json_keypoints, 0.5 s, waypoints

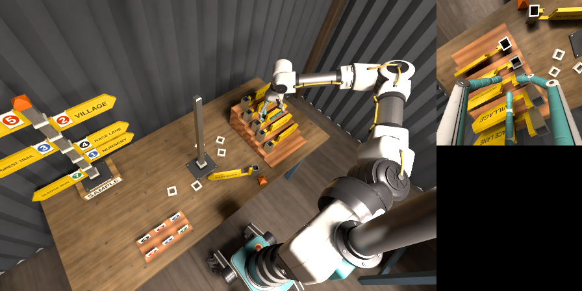R 535 -393 213, 1 -1 -100, 84 54 1, 38, tips 0 -25 199, 22 13 199, -21 13 199. Base. Camera 102 274 1104, 41 -34 -84, -60 -80 3
{"arm": {"points": [533.1, -392.3, 332.5, 510.4, -408.6, 212.3, 559.0, -377.7, 212.8], "thumb": [0.0, -25.4, 199.3], "index": [22.0, 12.5, 199.0], "middle": [-21.5, 12.7, 198.9]}, "base": [0.0, 0.0, 0.000]}

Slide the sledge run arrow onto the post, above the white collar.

{"arm": {"points": [561.3, -460.3, 318.2, 537.2, -467.6, 197.4, 586.1, -436.7, 199.6], "thumb": [0.0, -25.0, 199.5], "index": [22.4, 12.6, 199.1], "middle": [-22.0, 13.4, 199.1]}, "base": [0.0, 0.5, 0.000]}
